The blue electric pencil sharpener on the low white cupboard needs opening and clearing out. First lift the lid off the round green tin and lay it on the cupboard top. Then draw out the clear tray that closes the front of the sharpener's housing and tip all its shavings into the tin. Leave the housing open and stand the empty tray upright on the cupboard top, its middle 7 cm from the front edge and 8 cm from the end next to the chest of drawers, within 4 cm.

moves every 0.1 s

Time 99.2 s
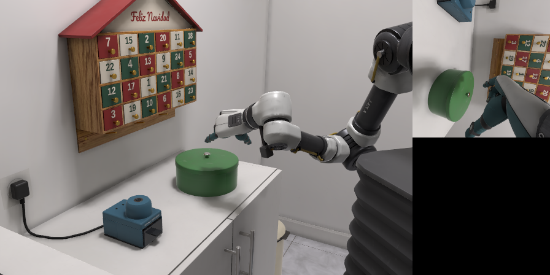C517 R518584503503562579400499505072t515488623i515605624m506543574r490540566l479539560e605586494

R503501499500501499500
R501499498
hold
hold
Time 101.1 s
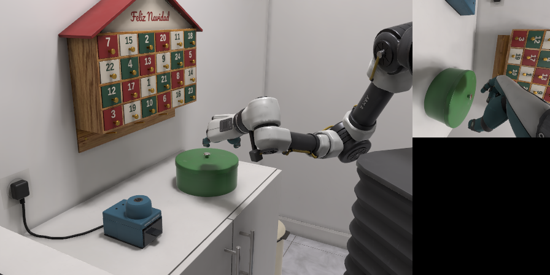C517 R512589510505562578400500506045t515504625i515584626m506543574r490540566l479539560e602582500

R475520523501500499500t500511500i500489500
R480518522t500510500i500495500
R487515520t500509500i500494500
R494513517t500509500
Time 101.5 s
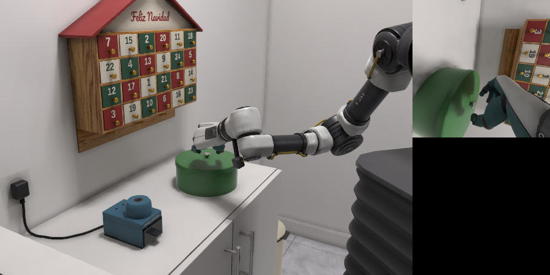C517 R504597520506561579400501507027t515516625i515574626m506543574r490540566l479539560e599578504

R498511514t500502499i500494499
R500509512t501514497i502483496m500501498r500500498l500500498
R501508510t500504499i500495499m500501500r500500499l501500500
Rt501513497i501489497m500500498r500500498l500500499
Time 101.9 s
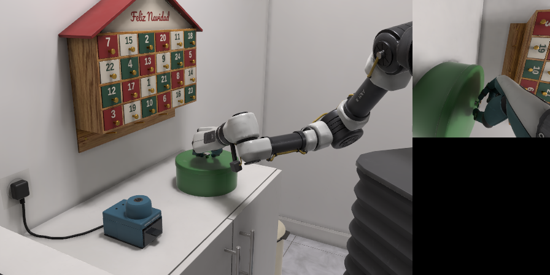C517 R503602525506561579400501507010t516527623i516562624m506544573r490540565l479539559e601575508

R501501501t499496501i498510502m500500501r500500501l500500501
R500499499i499510502m500500501
Rt500493502i499512502m500500502
Ri499508501
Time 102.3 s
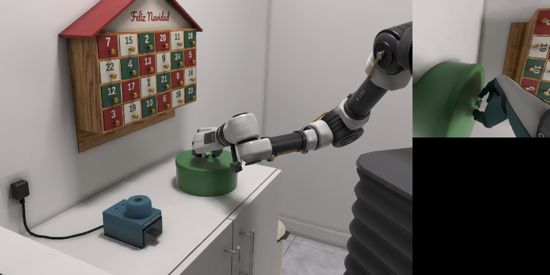C517 R503602526506561579400501506018t515524624i515570625m506544574r490540566l478539559e601574509

Rt500499501
Rt500506500i500497500
Ri500494500
Rt501507500i501493500
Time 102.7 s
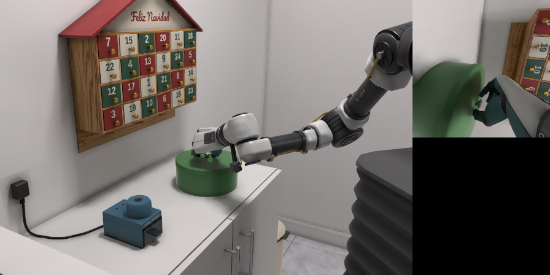C517 R503602526506561579400501506016t514526625i515572626m506543574r490540566l478539559e601574509

Rt501505500i501493500
Rt501504500i501492500
Rt501500499i501492499
Ri501491499
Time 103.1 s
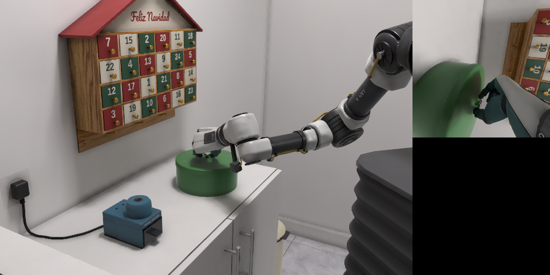C517 R503602526505561579400501506010t515529625i515566626m506543574r490540566l478539559e601574509

Ri501491499
hold
Rt500499500i501492499
Ri501492499
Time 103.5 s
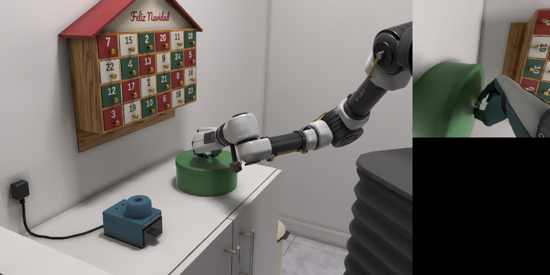C517 R503602526505561579400500506009t515528624i515560626m506543574r490540566l478539559e601574509

Ri501492499
Rt500508499i501491497m500500499r500500499
Rt501517496i503484494m500500497r500500497l501500497
R501499500t502523493i504479490
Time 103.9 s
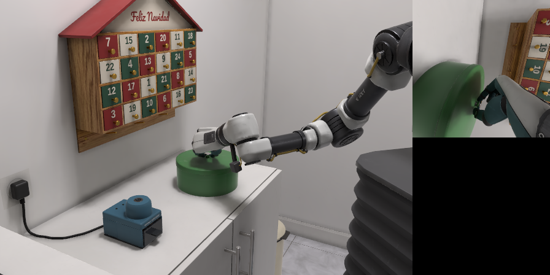C517 R503602526505561579400500506007t515528624i516557626m506543573r490540565l479539559e601574509

R501494499499500500500m500500497r500500497
R500488499t501523493i504478491m500500497r500500497l501500498
R500481499t500522493m500500497l501500498
R500479499t501518494i503482493m500500497r500500497l500500498
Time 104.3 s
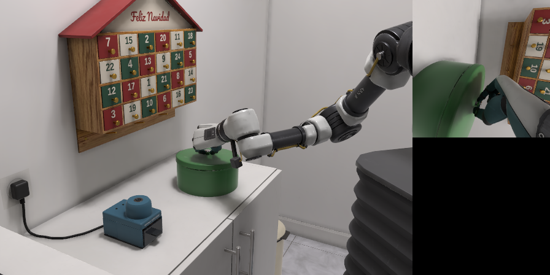C517 R503599526505562578400500506005t516530624i516556626m506544569r490540561l479539555e600571512

R500480499t500512497i502488496m500500497r500500497l500500498
R500483498t500514496i502486495m500500497l500500498
R500489498t501517495i501484494m500500497r500501498l500501498
Rt501519494i503482493m500500497r500501498l500501498
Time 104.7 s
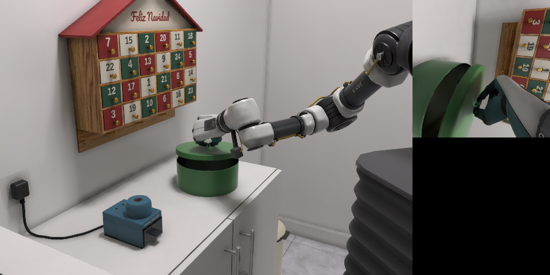C517 R504593526505562578400500506005t516529624i517556626m506544566r490540558l479540553e599565517

Rt501521493i503480491m500501498
R500498499500500501500t502522492i501479490m500501498r500501499l500501499
Rt503522493m500501499
Ri502480491r499501499l500501499
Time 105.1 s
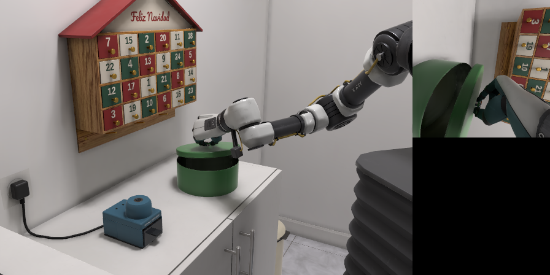C517 R503592526505562578400500506005t515530624i517555626m506545563r490541557l478541551e599565518

hold
R497496497500498500500
R492492494500496500500t504521493r500502499
R483491489500492500500
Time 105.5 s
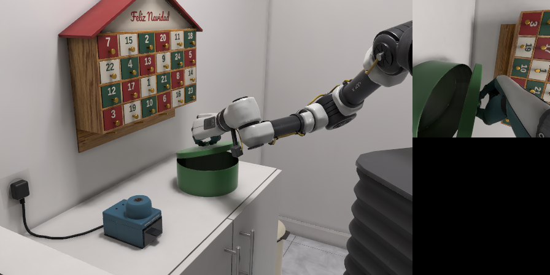C517 R502591525503562579400500504004t515530624i521555626m506545563r490542556l478542551e598564518

R472495482500487500500
R465498478500483500500
R461499476501482500500t505521493i499479491
R459499475501481500500
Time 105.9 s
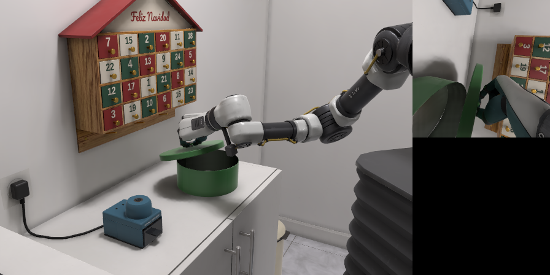C517 R488590518487562578401500483005t515530624i520555626m506545563r490543555l478542551e593573508

R459500475500480500500
R460499476500480500500
R460499477500480501500
R460502476500480501500
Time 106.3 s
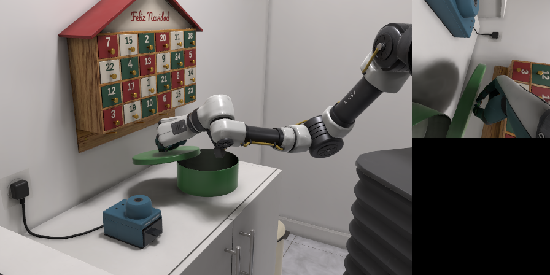C517 R470591508466561571410500457005t517530624i518555626m506545563r490543555l478542551e583579498

R460506477500480500500
R465516479500483500500t505521492i502480491
R472529484500486500500
R484540490499491500500
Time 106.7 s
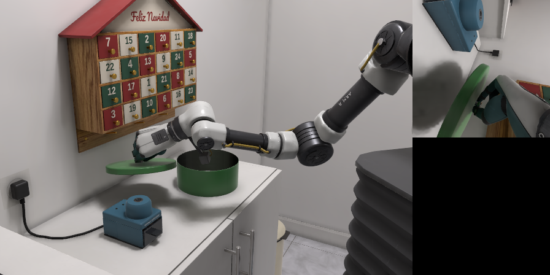C517 R454598500450561561423501436004t520531624i516555626m506545563r490543555l478542551e574581488

R494543496t501520493i504481492
R501540498500499501500
R502531499t498520493i504480491
R502523499
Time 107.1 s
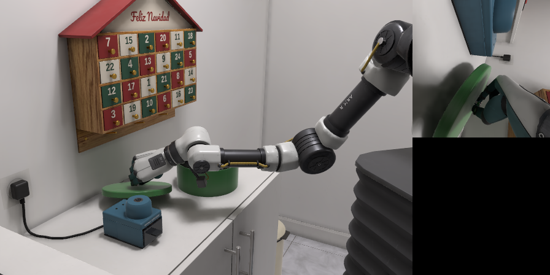C517 R452614499448561559425500434004t520531624i516556626m506545563r490543555l478542551e574584482

R501518500
R502514500
R501507500
hold
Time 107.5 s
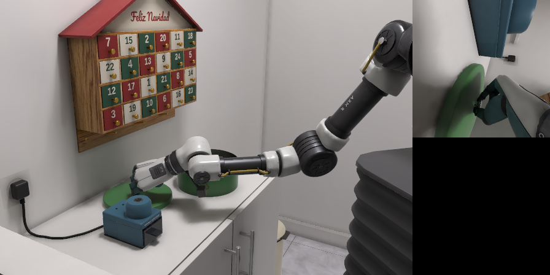C517 R453620499447560560425500434004t516531624i516555626m506545563r490543555l478542551e574585480

R501500500
hold
Rt503516495i503485494
Rt501505499i501495499
Rt500499500i500501500
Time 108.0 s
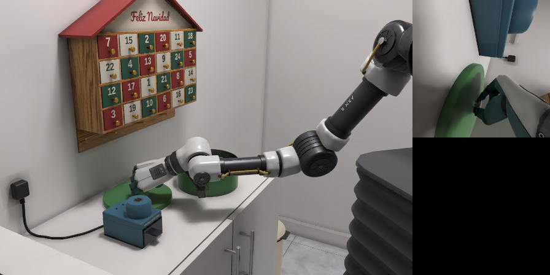C517 R452620499447560560425500434005t516530624i516555626m506545563r490543555l478542551e574585480

Rt500497500i499503500
Rt500495500i499506500
Rt500487500i499519500m500498503r500498504l500499504
Rt500485500i499522499m500497505r500499503l500499503
